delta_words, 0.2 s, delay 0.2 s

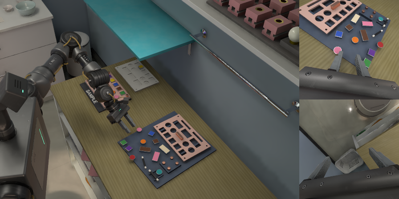R -55 1032 348, 0 100 0, -14 0 99, 110. L -91 1232 1081, 58 74 -34, -50 0 -86, 36. Base. Camera 1289, 0 69 72, 100 0 0

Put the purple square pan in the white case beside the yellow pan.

R right 0 L left 4 down 5 near 82 tipaway 1 cw 11 tipleft 1 B500500500
